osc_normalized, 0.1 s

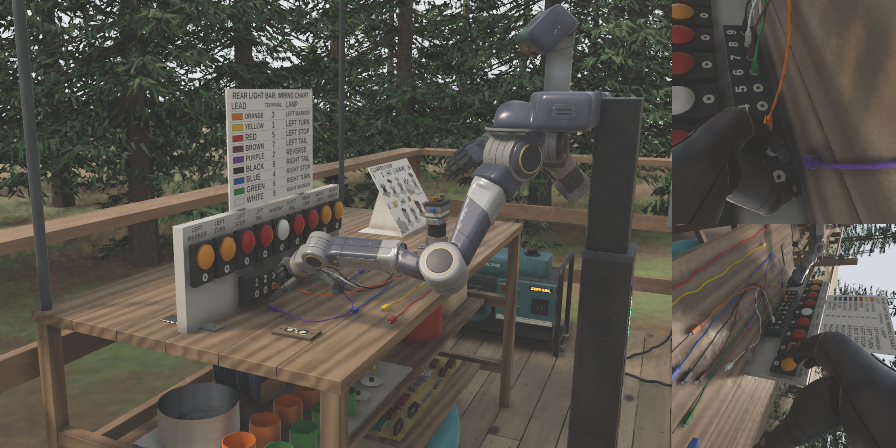R 399 -439 289, 71 0 -71, 0 100 0, 96, tips 15 -12 123, 21 106 124, 4 106 125, -13 107 122, -28 104 102. L 641 318 42, 69 21 -69, -29 96 1, 9, tips 15 -31 123, 15 -66 125, 7 -44 64, -10 -42 57, -22 -41 52. Base. Camera -224 1652 556, 45 -87 -20, -89 -46 0

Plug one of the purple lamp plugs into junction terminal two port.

[0.000, 0.002, 0.001, 0.000, 0.000, 0.000, -1.00, 0.000, 0.000, 0.000, 0.000, 0.000, 0.000, 0.000, 0.000, 0.000, 0.000, 0.000, 0.000, 0.000, 0.000, 0.000, -0.002, 0.003, 0.056, -0.025, 0.075, -0.065, 0.76, 0.003, 0.006, 0.006, 0.000, 0.000, 0.000, 0.000, 0.000, 0.000, -0.002, -0.002, 0.008, 0.000, 0.000, 0.000, 0.000, 0.000, 0.000]
